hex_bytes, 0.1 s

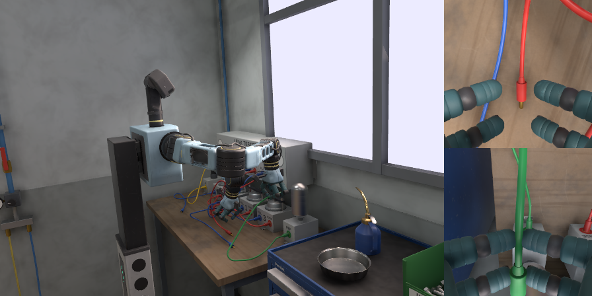R 178 457 1309, 4 100 2, -46 0 89, 1, tips 19 -8 107, 19 9 107, -19 12 106, -19 -12 106. L -24 600 1495, -24 94 24, 73 1 68, 24, tips 19 20 109, 19 -20 109, -19 -20 109, -19 20 109. Base. Camera 674, -1 17 99, 100 7 0

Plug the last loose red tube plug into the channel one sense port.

80C8067F8800800800FEF800800800800800800800800800800800800806802800800800800C9C800800800800800800800800800800800800800800800
